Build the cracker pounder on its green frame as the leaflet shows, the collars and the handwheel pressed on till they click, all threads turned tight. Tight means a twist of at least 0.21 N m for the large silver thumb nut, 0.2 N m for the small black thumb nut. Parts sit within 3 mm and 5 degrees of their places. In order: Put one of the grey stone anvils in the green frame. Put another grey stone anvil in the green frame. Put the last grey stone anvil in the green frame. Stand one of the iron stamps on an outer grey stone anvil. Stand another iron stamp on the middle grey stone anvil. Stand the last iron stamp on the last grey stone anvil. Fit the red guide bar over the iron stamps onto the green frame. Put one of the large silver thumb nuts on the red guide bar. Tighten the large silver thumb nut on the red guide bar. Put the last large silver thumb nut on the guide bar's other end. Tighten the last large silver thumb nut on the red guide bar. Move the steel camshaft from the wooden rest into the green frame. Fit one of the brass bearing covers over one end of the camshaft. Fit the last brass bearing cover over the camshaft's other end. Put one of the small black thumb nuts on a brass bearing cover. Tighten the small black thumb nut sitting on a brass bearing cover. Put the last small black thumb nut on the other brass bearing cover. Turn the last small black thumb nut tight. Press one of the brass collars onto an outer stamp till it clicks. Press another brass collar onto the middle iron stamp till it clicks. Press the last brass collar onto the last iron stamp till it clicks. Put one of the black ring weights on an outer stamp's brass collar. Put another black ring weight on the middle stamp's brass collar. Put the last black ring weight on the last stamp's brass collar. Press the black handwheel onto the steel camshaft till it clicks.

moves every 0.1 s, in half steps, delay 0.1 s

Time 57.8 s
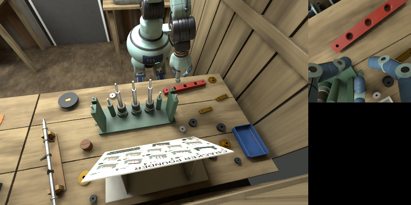C555 R536629380516598513563500423030t500477647i520511647m480512647e510512437

R558588543515540495500
R552590539513534496500
R535574527508520498500
R520554515504510498500
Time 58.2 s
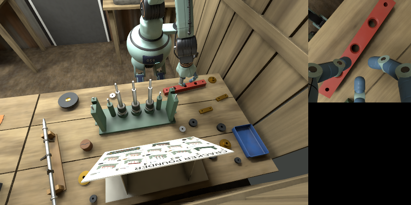C555 R549648389524595518537509408030t500477647i520511647m480512647e516519428

R510528506
hold
hold
hold
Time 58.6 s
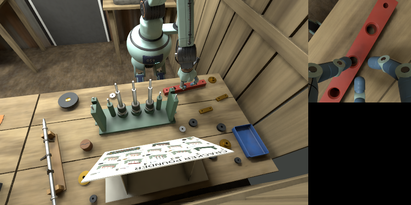C555 R552655391525595519533510406030t500477647i520511647m480512647e519522424

Rt500493500i503502500m497502500
Rt500490501
Rt500490501
Rt500489501
Rt500490501
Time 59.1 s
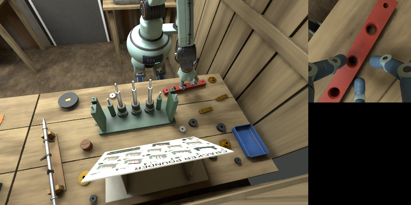C555 R552655391525595519533510406042t500467648i523513647m477513647e519522424

Rt500490500
Rt500491500
Rt500491499
Rt500491499
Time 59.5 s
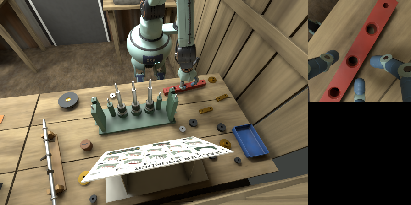C555 R552655391525595519533510406050t500454648i523513647m477514647e519522424

Rt500492499
Rt500494499
Rt500497499
R500504500
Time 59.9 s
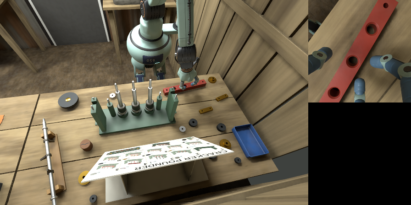C555 R552655391525595519533510406056t500445647i523513647m477514647e519522424

R500518500
R501534497501500502500
R501542497
R500542500
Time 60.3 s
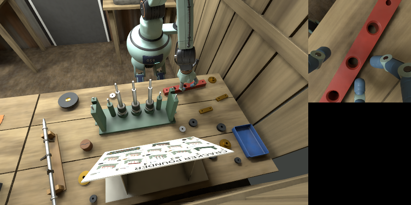C555 R552660391524595519533510406057t500444647i523513647m477514647e520526420

R500526500
hold
hold
hold
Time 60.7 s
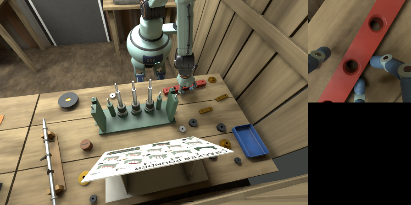C555 R552664391524595519533510406057t500444647i523513647m477514647e521528418

Rt500523500
Rt500516504
Rt500517503
Rt500518501
